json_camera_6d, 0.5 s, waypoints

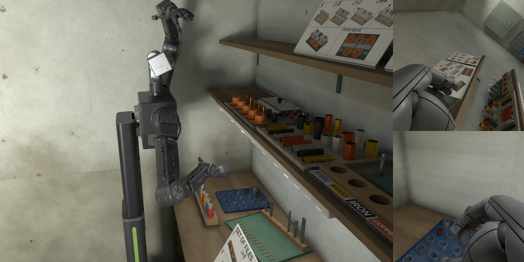R 119 231 1746, -7 50 87, 93 -29 24, 27, tips 12 19 104, 20 59 105, 6 59 105, -8 33 55, -18 32 49. L -56 -455 1447, 41 89 -18, -33 33 88, 81, tips 13 10 103, 18 -89 104, 3 -90 105, -11 -90 102, -24 -88 86. Base. Camera 1816, -2 -95 -32
{"right": {"position": [0.119, 0.231, 1.746], "rotation": [-0.370, -0.819, 0.439, 0.926, -0.289, 0.242], "gripper": 0.027, "thumb": [0.012, 0.019, 0.104], "index": [0.020, 0.059, 0.105], "middle": [0.006, 0.059, 0.105], "ring": [-0.008, 0.033, 0.055], "little": [-0.018, 0.032, 0.049]}, "left": {"position": [-0.056, -0.455, 1.447], "rotation": [-0.849, 0.307, -0.430, -0.328, 0.333, 0.884], "gripper": 0.081, "thumb": [0.013, 0.010, 0.103], "index": [0.018, -0.089, 0.104], "middle": [0.003, -0.090, 0.105], "ring": [-0.011, -0.090, 0.102], "little": [-0.024, -0.088, 0.086]}, "base": [0.000, 0.000, 0.000]}

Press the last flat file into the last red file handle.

{"right": {"position": [0.287, 0.282, 1.633], "rotation": [-0.572, -0.498, 0.651, 0.817, -0.419, 0.397], "gripper": 0.027, "thumb": [0.012, 0.019, 0.104], "index": [0.020, 0.059, 0.105], "middle": [0.006, 0.060, 0.105], "ring": [-0.008, 0.034, 0.055], "little": [-0.018, 0.033, 0.050]}, "left": {"position": [-0.055, -0.455, 1.446], "rotation": [-0.849, 0.306, -0.430, -0.328, 0.333, 0.884], "gripper": 0.081, "thumb": [0.013, 0.010, 0.103], "index": [0.018, -0.089, 0.104], "middle": [0.003, -0.090, 0.105], "ring": [-0.011, -0.090, 0.102], "little": [-0.024, -0.088, 0.086]}, "base": [0.000, 0.000, 0.000]}
